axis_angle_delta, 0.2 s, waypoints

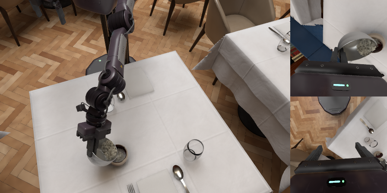R 442 37 365, 0 0 -100, 0 100 0, 110. L 834 425 171, 65 9 -76, -71 42 -56, 6. Camera 965 667 877, -51 -19 -84, -38 92 3

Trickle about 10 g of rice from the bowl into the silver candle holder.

right position: 0.0 0.1 0.0; rotation: 0.58 -0.74 0.35 0.1
left position: -3.0 -0.5 -1.1; rotation: 0.41 0.80 0.43 16.0; gripper: 0.0
